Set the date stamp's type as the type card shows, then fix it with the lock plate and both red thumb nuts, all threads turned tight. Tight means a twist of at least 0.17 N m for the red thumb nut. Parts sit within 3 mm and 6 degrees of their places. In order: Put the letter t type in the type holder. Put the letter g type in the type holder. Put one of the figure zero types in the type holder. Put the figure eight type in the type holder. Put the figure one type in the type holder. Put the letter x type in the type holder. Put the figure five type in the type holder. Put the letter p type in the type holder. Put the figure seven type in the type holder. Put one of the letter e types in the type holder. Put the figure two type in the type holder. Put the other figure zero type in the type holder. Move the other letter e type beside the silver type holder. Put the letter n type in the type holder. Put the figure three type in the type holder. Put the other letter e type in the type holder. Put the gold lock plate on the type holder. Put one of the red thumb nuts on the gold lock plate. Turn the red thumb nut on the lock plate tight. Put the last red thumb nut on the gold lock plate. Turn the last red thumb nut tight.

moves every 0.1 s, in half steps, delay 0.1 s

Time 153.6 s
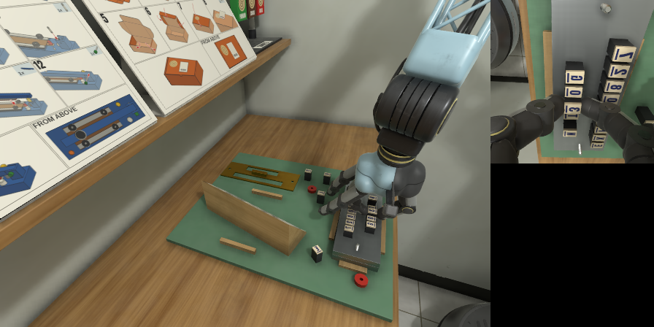C534 R562609357506597523408496539013t500481676i530602674m500517678r470595676e620450376

Rt500499500i500499500m500501500
hold
Rt500499500
Rt500499500m500501500
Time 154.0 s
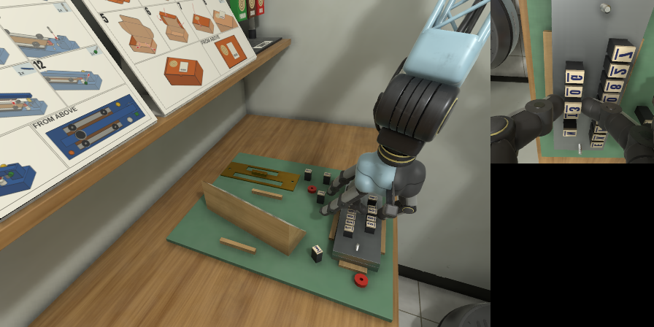C534 R562609357506597523408496539016t500479676i530597677m500519678r470595676e620450376

Rt500498500i500509495m500502500r500505497
Rt500495500m500505500
Rt500496500i500510494m500504500r500508496
Ri500513491m500502500r500512493
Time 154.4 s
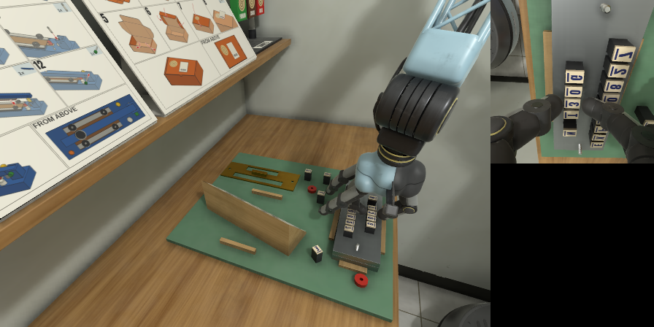C534 R562609357506597522408496539023t500476676i530604673m500522678r470600674e620450376

Ri500509494m500502500r500511494
R500494500
R500484500i500506496
R500478500500502500500i500505496r500504498
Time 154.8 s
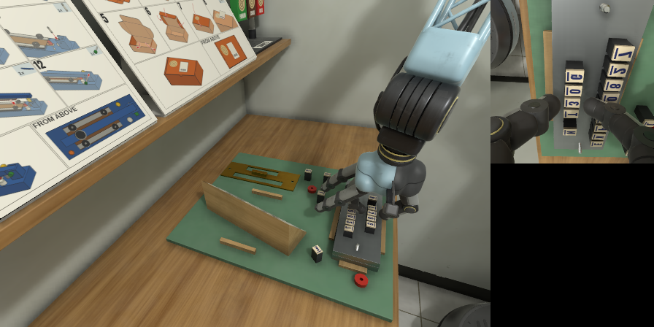C534 R562608357506597523408496539025t500475676i530612668m500523678r470610668e620449376

R498478497i500507495r500508494
R484486489500510503500i500509492r500510492e500498497
R467492480501522507500i500509493r500509493e487506490
R444498470498536514500i500507494r500507494e478512482
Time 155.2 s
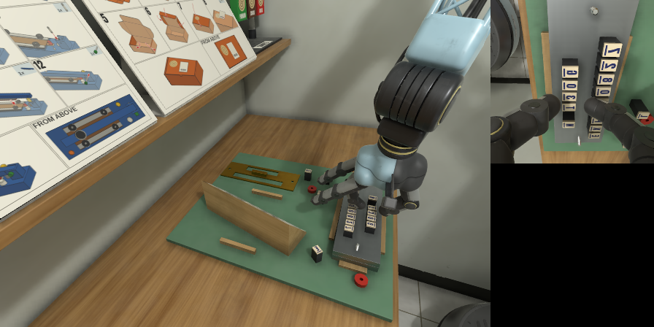C534 R560604356505597522410495543026t500475676i530618662m500523678r470619662e622447375

R427500458494546522500
R416502454483552533500i500502498r500501499
R415500452472554545500r500505496
R439500467471542541500i500501499r500505496e510490503
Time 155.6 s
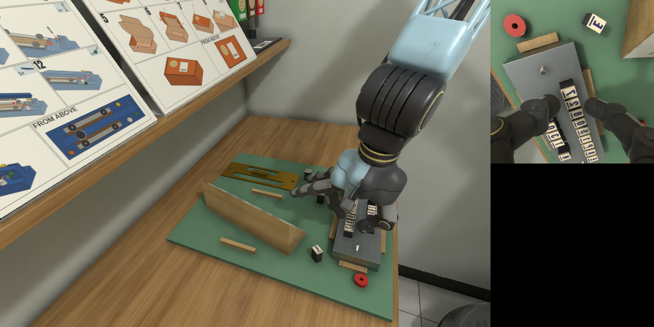C534 R542604346491599512436485575026t500475676i530624658m500523678r470622659e618448370

R467500480479524529500r500502498e512496516
R483504491486510518500e509498515
R488504494488506514500r500501499
R488504494488508514500
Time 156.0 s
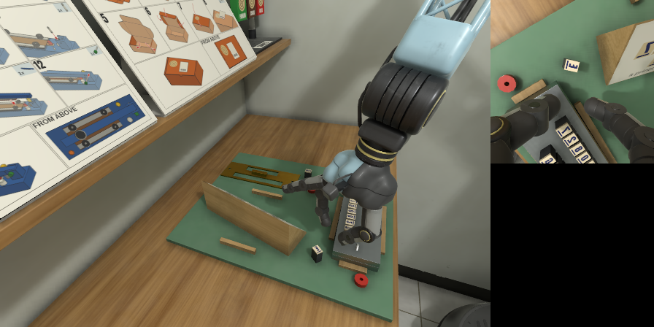C534 R537605343478597503447485584026t500475676i530625657m500524678r470622659e619448372

R488504494488508514500
R488504494488508514500
R488504494488508514500
R488502491490508513500
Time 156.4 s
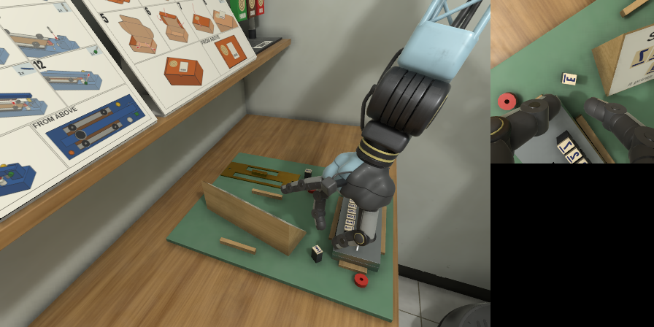C534 R534605341468595497454487588026t500475676i530625657m500524678r470624658e619447370

R487504493490508513500
R488504491489506511500
R492506493490504510500
R496504498493504508500
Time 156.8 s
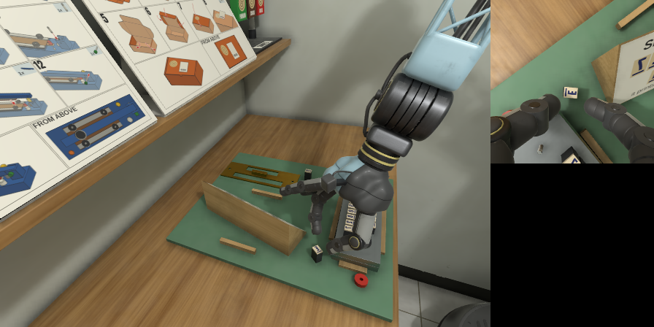C534 R531607339460591491459491591026t500475676i530625657m500524678r470624658e616443356

R492498496493504508500
R490496497493504508500
R494500502493504508500
R494502499493504508500
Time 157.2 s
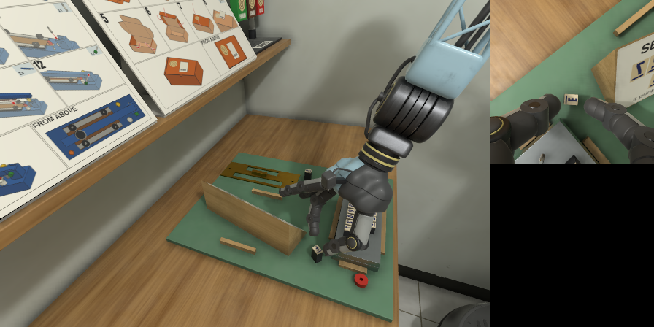C534 R530607339455588487462494592026t500475676i530625657m500524678r470624658e613442342

R492504493495504506500m500499500
R494502499495504506500
R497502500496502505500
hold
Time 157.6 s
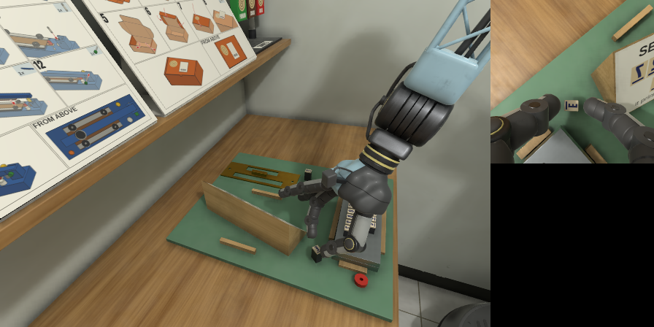C534 R529607338451586485464496593025t500475676i530625657m500523678r470624658e611443338

hold
hold
R501512502500498500500
R501526502
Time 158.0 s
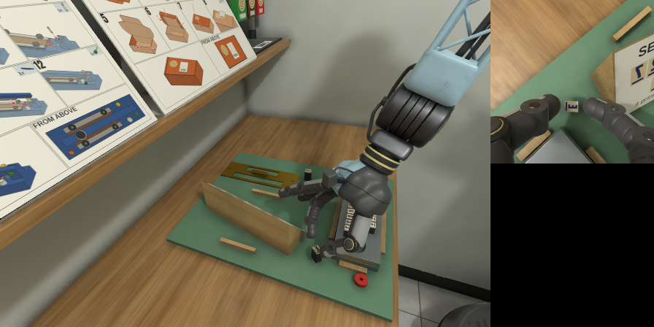C534 R529607338451586485464496593025t500475676i530625657m500523678r470624658e611443338

R500532500e477524487
R500528500e481522485
R500520500e486516488
R501514502e489512493
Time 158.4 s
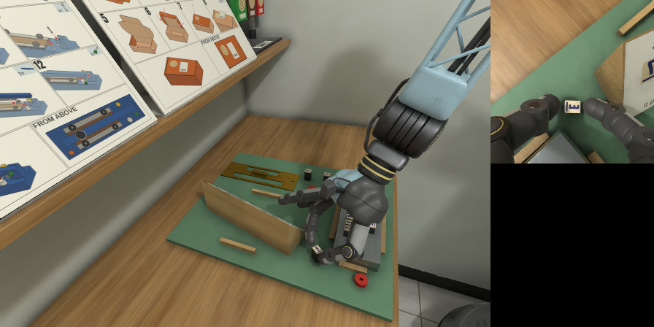C534 R529614338451586484463496593025t500475676i530625657m500523678r470624658e606448336

R500506500e495506496
Re499502498
hold
hold
Rt500502500m500498500r500501499
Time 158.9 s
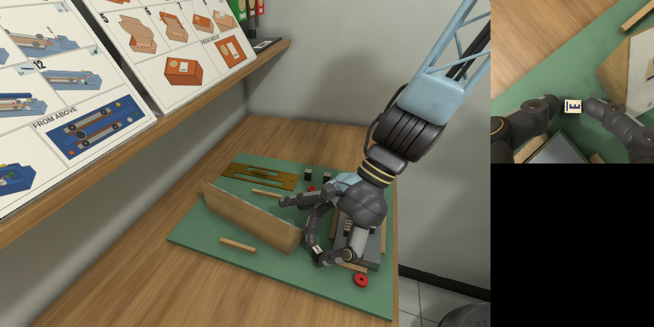C534 R529615338451586484463496593024t500475676i530625657m500522678r470624658e606449335

Rt500506500m500495500
Rm500495500
Rt500505500m500495500
Rt500506500m500495500
Rt500502499i500499501m500496499r500501499
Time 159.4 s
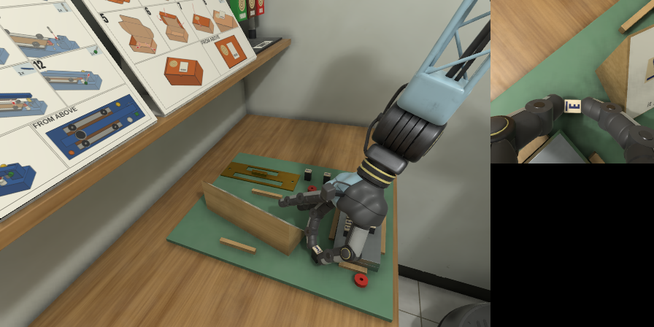C534 R529615338451586484463496593015t500480676i530625657m500518679r470623659e606449335

Rt500505498i500495504m500492497r500499501
Rt500507496i500493506m500487494r500494505
R500498500t500507497i500492506m500488495r500491507
R500486500t500508497i500492506m500487495r500491507
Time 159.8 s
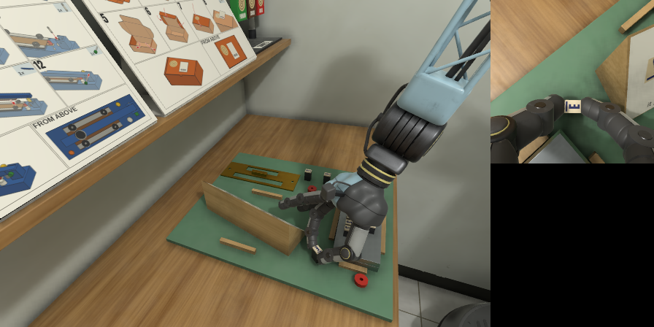C534 R529615338451586484463496593013t500481676i530620661m500517678r470619662e606449335

R502470503500498500500i500492506r500492506
R513450510500492500500i500492505r500492505e538460536
R523436517500488497500i500492505r500493504e556450555
R531434527500482497500i500492505r500495503e562450566
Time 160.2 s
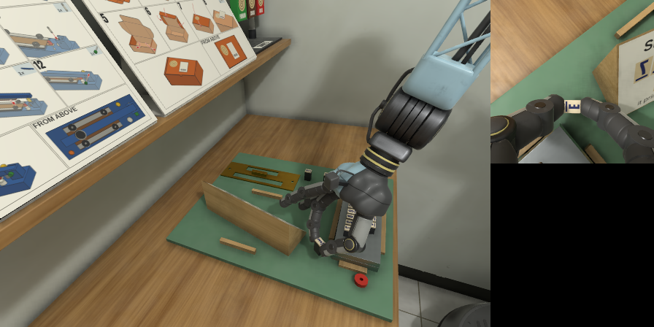C534 R531606340452586483459496591013t500481676i530608669m500517678r470607670e613442341

R537448532500478497500i500492505r500493504e553462552
R545464536500474497500i500492505r500493504e533472517
R548472536500472497500i500493504r500495503e521478488
R559476543500466497500r500497501e515482486
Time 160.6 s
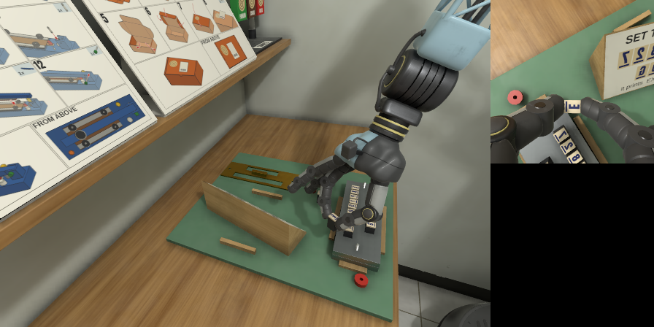C534 R538597346456587477446495584013t500481676i530600674m500517678r470601674e620436347

R582490563499454496500e512494516
R597504579498444497500
R598522581496442501500i500499500r500496501
R586530568496450501500
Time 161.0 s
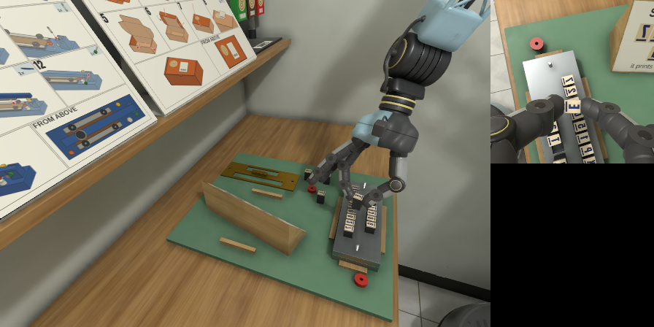C534 R555596358467587464422496562013t500481676i530597676m500517678r470598675e623434350

R561530546496464501500
R536520527497478500500i500498501r500499501
R515510513
R505502504500498500500
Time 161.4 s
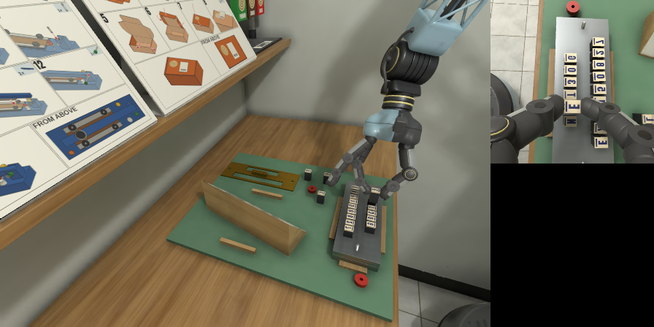C534 R567601367475586455410496543013t500481676i530595676m500517678r470595676e622439361

R499500498
R499500498
hold
R500504500
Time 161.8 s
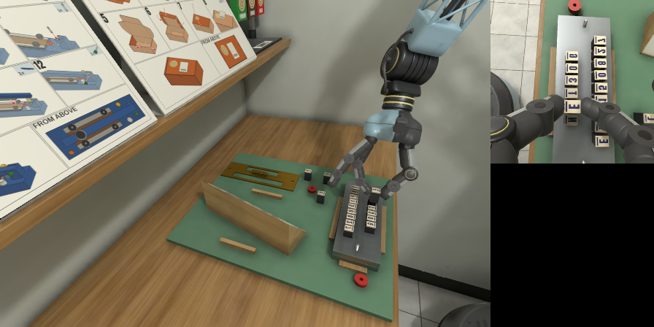C534 R567601367475586455410496543013t500481676i530594677m500517678r470594677e622439361

R500508500
R499512498
R499512498
R500510500
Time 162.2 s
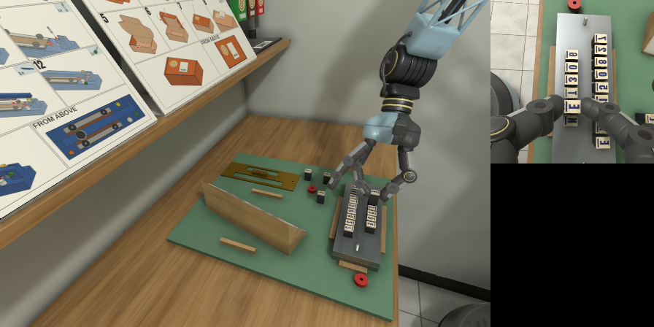C534 R566603367475586455410496543013t500481676i530594677m500517678r470594677e621440361

R501510502
R501510502
R500510500
R500510500
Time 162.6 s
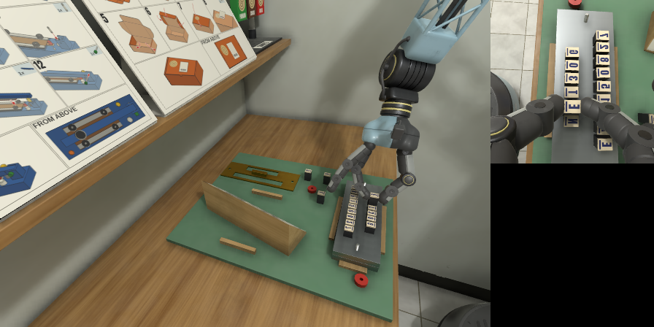C534 R566605367475586455410496543013t500481676i530594677m500517678r470594677e620442362

R500510500
R500510500
R500510500
R500512500
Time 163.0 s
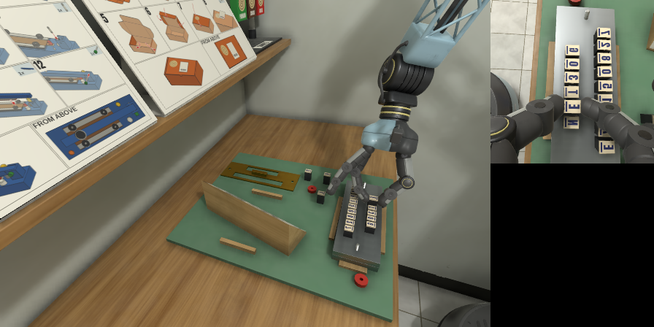C534 R566607367475586455410496543013t500481676i530594677m500517678r470594677e619443363

R501510502
hold
hold
hold
Rt500505499m500493498
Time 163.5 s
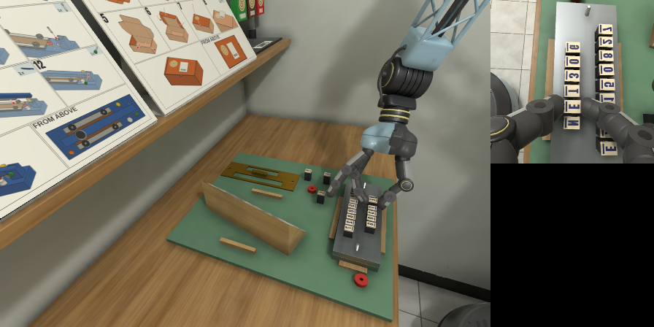C534 R566609367475586455410496543013t500481676i530594677m500517678r470594677e618444364

Rt500501500m500499500
Rt500499500m500501500
hold
Rt500499499m500500499
Rt500499500m500501500
Rt500496500m500504500
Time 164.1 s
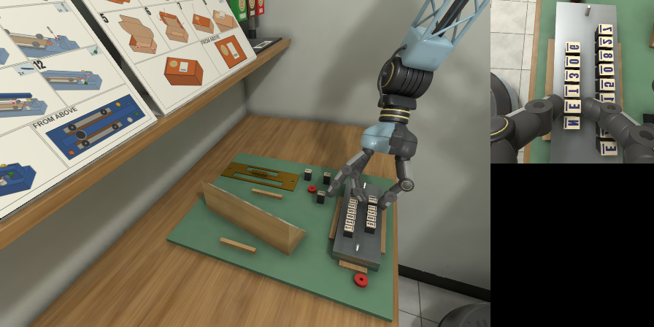C534 R566609367475586455410496543017t500479676i530594677m500519678r470594677e618444364

Rt500496500
Ri500507497r500507497
Ri500509496m500502500r500509496
R500494500m500502500
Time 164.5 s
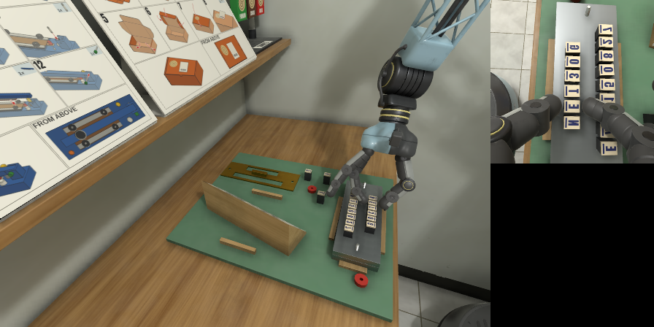C534 R566609367475586455410496543023t500476676i530596676m500521678r470596676e618444364

R500482500i500503498e512488499
R500464500i500504497r500504498
R500446500i500512492r500512492
R499440498i500515490r500513491
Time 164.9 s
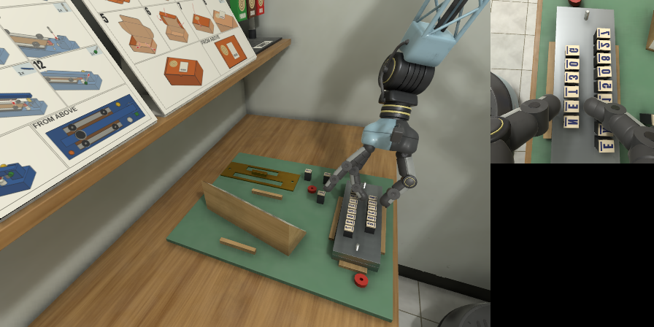C534 R566604367475586455410496543025t500475676i530604672m500523678r470605672e622440362

R500458497i500515489r500512491
R500480500i500511491r500511491
Ri500507494r500508493
R498498501i500504496r500506495
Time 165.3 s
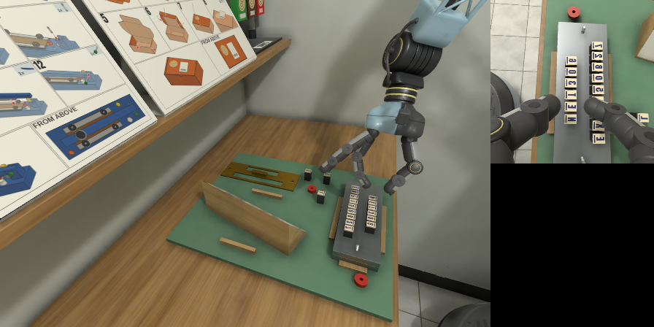C534 R566597367475586455410496543025t500475676i530620661m500523678r470618662e624436359

Ri500502498
hold
Rt500498501m500502501
Rt500485505i500501500m500515504
Rt500461507m500537506
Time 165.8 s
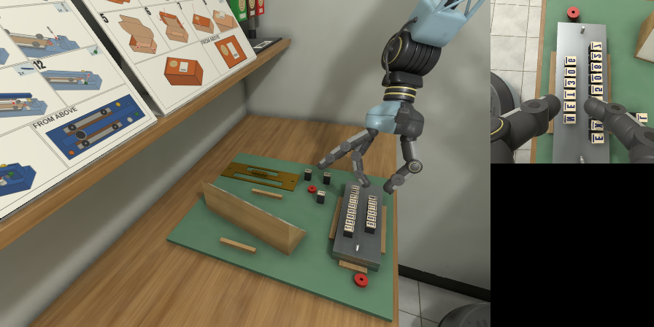C534 R566596367475586455410496543026t500475676i530624657m500524678r470624657e624436359

Rt500445503m500550502
Rt500445495m500547496
Rm500534494
Rt500482494
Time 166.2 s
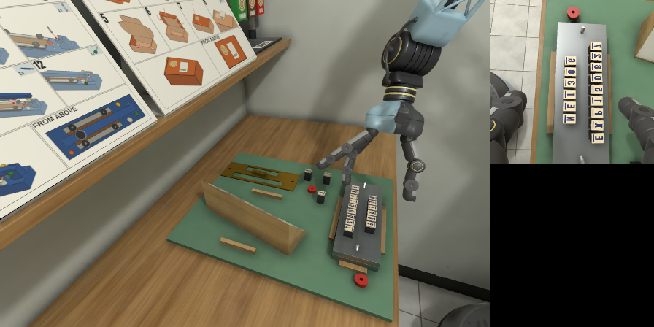C534 R566596367475586455410496543122t500426682i530625657m500572683r470624657e624436359

Rt500492497
hold
R498500501t500501499m500498499
R494500505t500506500m500494500
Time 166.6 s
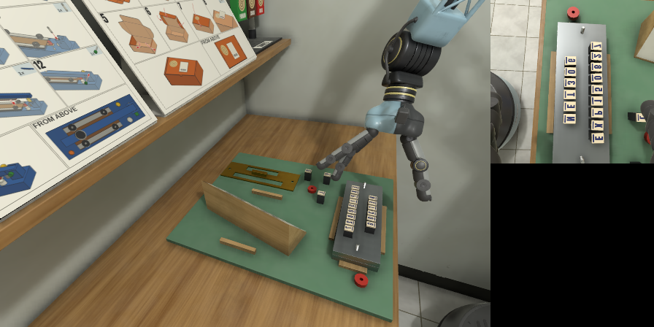C534 R566596367475586455410496543152t500408676i530625657m500590679r470624657e624436359

R486498511502500499500t500509500m500492500
R475498520506500498500t500510500m500491500
R466500524508500497500t500510499m500490499
R459500529510500497500t500508499m500490499
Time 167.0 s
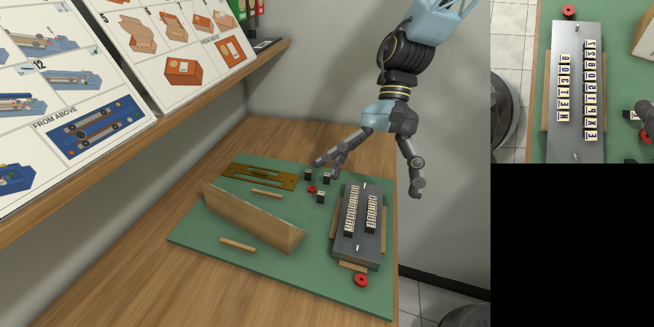C534 R563596369476587456410496543141t500417677i530625657m500581679r470624657e623437358

R456500532510500497500t500507499m500490499e481512489
R455498533510500497500t500506500m500490500e481514489
R455498533510500497500t500506500m500489500e479516486
R455500533512500496500t500507500m500489501e477518483
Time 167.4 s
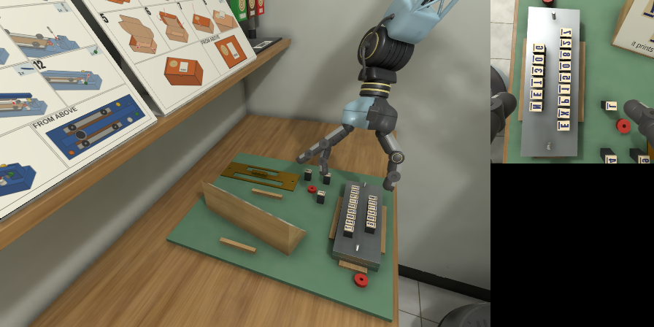C534 R553596376478590463410496542116t500427676i530625657m500566678r470624657e618441355

R455500533512502496500t500508500m500489500
R455498533510502497500t500508500m500488500
R456498534512500499500t500509500m500488500
R456500532512500499500t500509500m500488495
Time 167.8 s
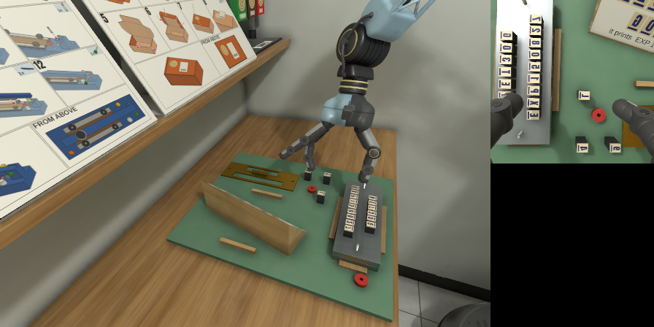C534 R544596383481593469410495543094t500435676i530625657m500552678r470624657e613445352

R455500533510500497500t500509499m500489489
R455500533510500497500t500509500m500489485
R455500533510500497500t500509500m500496493e477526490
R456498532510502497500t500509498m500497494e478526492
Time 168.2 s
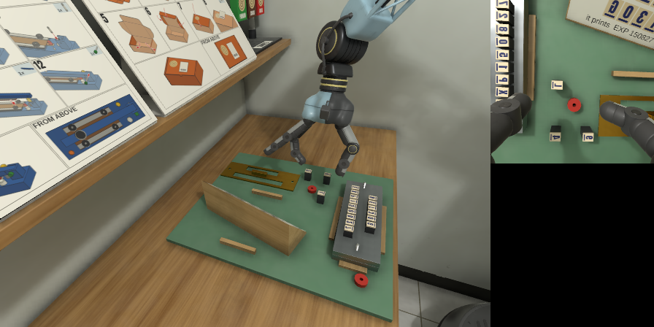C534 R536596389483595475409495542072t500443676i530625657m500538668r470624657e608449349

R455498533512502496500t500511492e477528490
R455500533513500497500t500511487e476530488
R455500533512500499500t500510488m500500499e472534486
R457498533510502497500t500505498i500499501m500496498r500498502e466540476
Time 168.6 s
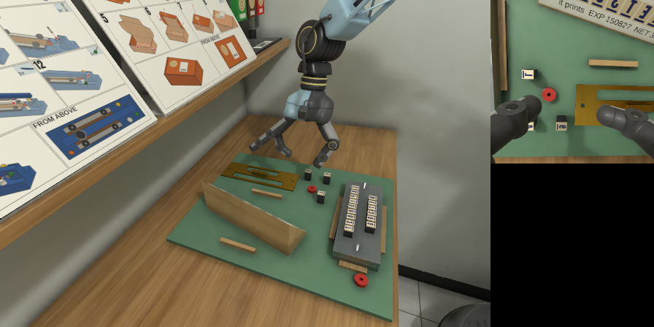C534 R526596397486598484409494542054t500458667i530625657m500535662r470624657e602457347

R456498532510500497500t500499500i500500499m500500499r500501500e465544471
R455502530510500497500t500501496m500501500e467548477
R455502533512500499500t500500497e467550477
R456500534512500499500t500501496i500503497e468552479
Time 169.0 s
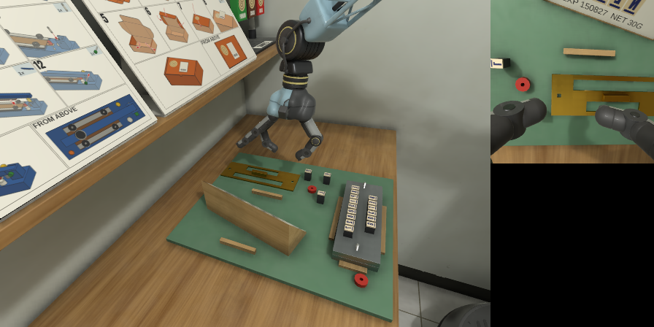C534 R518596403488599489409493542050t500461664i530622660m500534661r470625657e597465343

R453506531510500497500i500503497e471554489
R455522533510502497500i500503497e471562502
R457542533510502497500e468578497
R461560531510500497500i500503497e468588497
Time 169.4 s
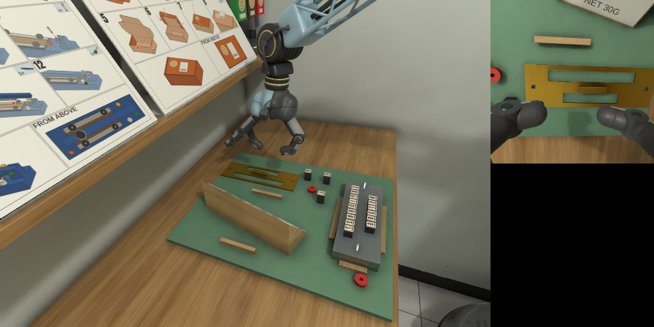C534 R509598410490599497409493542050t500462660i530619662m500535661r470624658e590476341

R464562523509500498500i500506495e474580502
R475548520507500499500
R487528513i500507493
R494510505i500503497
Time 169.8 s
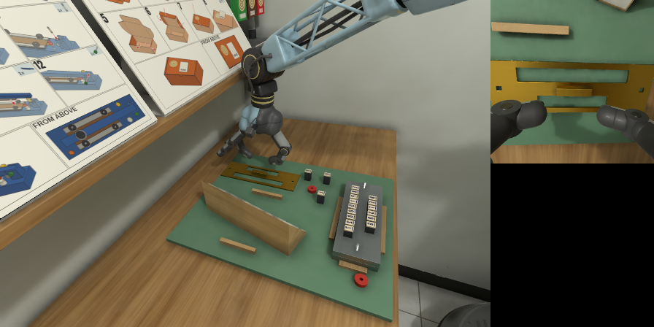C534 R501610416493600503409492542050t500462660i530623659m500535661r470624658e584494343

Ri500502498
R500498500501500502500i500504496
hold
Ri500504496
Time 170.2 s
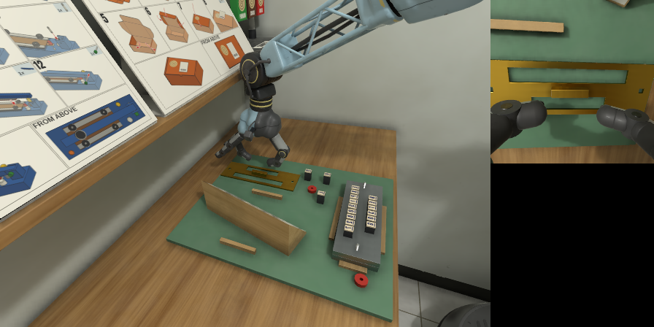C534 R501611416492600503409491542050t500462660i530622659m500535661r470624658e584494343

Ri500504496
R501502502
R500514500
R500532500499500498500
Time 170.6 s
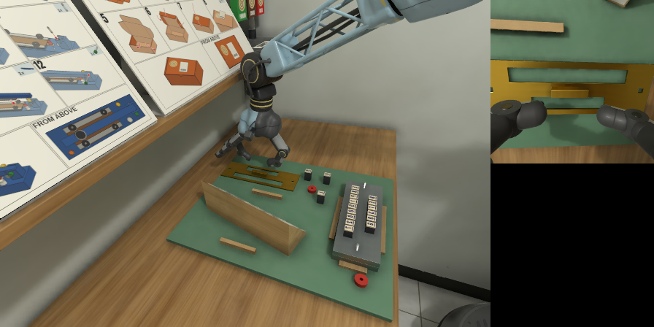C534 R501611416492600503409491542050t500462660i530622659m500535661r470624658e584495343

R500542500
R498540501
R500530500
R500520500500500500500
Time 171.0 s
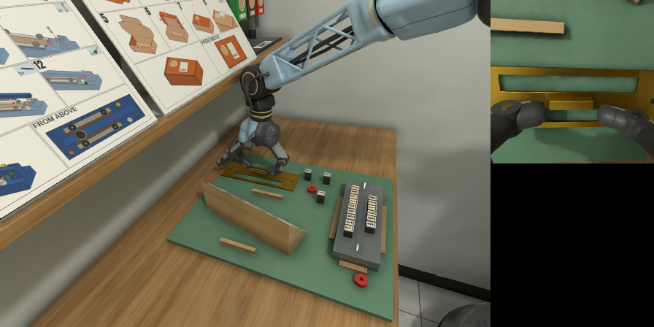C534 R501619416493600503409492542050t500462660i530622659m500535661r470624658e583499344

R500512500
R500508500
hold
hold
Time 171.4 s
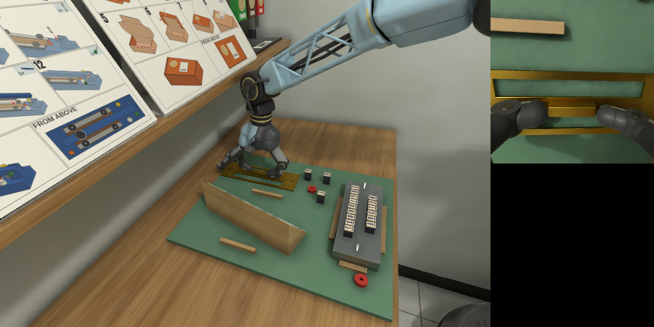C534 R501621416493600503409492542050t500462660i530622659m500535661r470624658e583502344

hold
Rt500503498i500503497m500497498
Rt500505498m500495498
Rm500495499
Rt500499500i500503497m500495500
Rt500501500i500502498m500495498r500499500
Ri500501499r500498501
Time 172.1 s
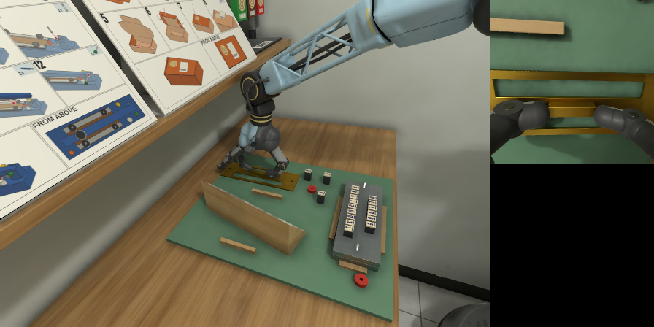C534 R500621416493600503409492542044t500464658i530621660m500532660r470624658e583502344

Rt500503498i500501499r500498502
Ri500501499m500497499
Ri500501499r500502498
Rt500502499
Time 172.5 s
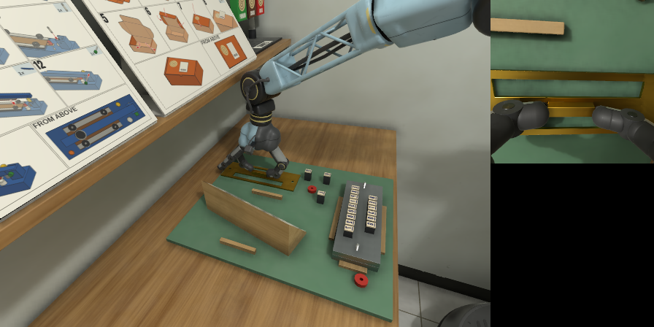C534 R500621416493600503409492542042t500465657i530619662m500530659r470620661e583502344

hold
Rr500497502
R500498500t500504500m500495500
hold
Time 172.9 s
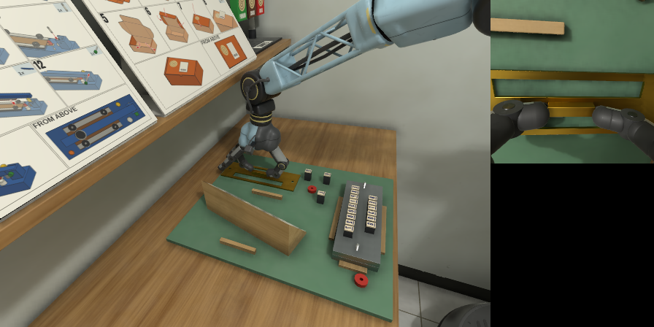C534 R500621416493600503409492542042t500465657i530617663m500530659r470619662e583502344

hold
R501498502
Rm500494498
hold
R500498500t500504499i500502498m500492497r500499501
hold
R500496500t500505498i500502498m500490496r500497502
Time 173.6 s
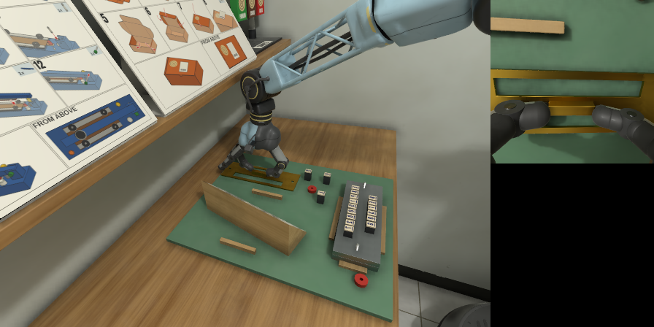C534 R501620416493600503409492542041t500466658i530616665m500530661r470617664e583501344

hold
R502496499t500507498i500503498m500489496r500497502
R502494499i500503498m500488495r500497502
hold
R500492500t500508497m500486494r500497502
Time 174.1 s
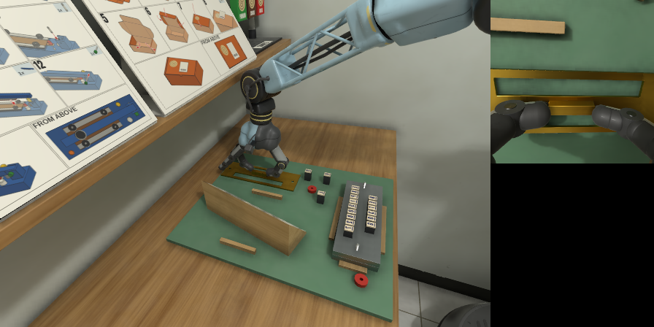C534 R501620416493600503409493542041t500466659i530617664m500530661r470613666e583501344

R500490500t500509496i500499500m500485493r500497502
R500488500
R500482500t500511496i500499500m500484493r500497502
R502472499502496499500m500483492r500497502
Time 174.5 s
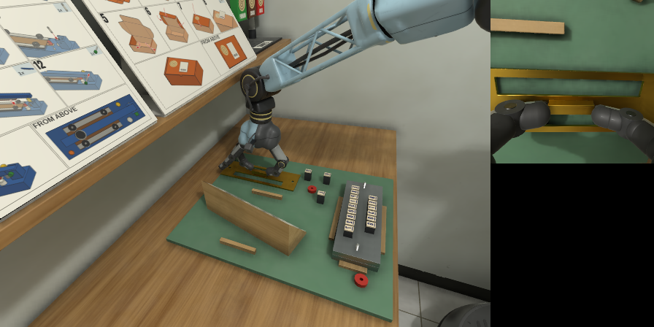C534 R501619416493600503409492542041t500466659i530613667m500530661r470610668e583500344

R506450495502488499500e507462492
R513424487502472499500t500512495i500504497m500481491r500497502e514434489
R521408481503452498500e521416481
R531416471505432496500t500513494i500504497m500480491r500497502e524412476
